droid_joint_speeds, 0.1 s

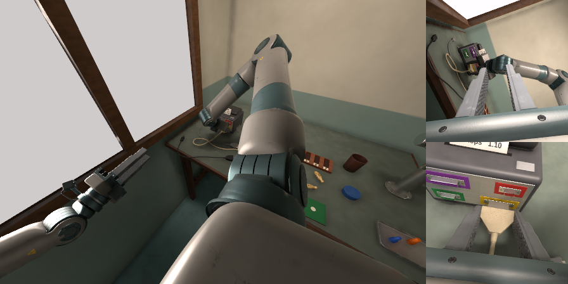R joints -29 111 -17 114 51 -72 -35, 363 -759 43, -7 -70 -71, -99 10 0, 53. L joints 86 11 -114 107 -86 -27 65, 476 -274 209, -3 -100 6, -17 6 98, 32. Torso joints 660. Camera 93 -77 592, 34 -66 -67, -89 -46 0

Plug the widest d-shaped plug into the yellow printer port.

[0.08, -0.01, -0.12, -0.13, 0.00, 0.13, -0.10, 0.66, 0.00, -0.02, 0.00, -0.01, 0.01, 0.01, -0.01, 0.75, 0.000]
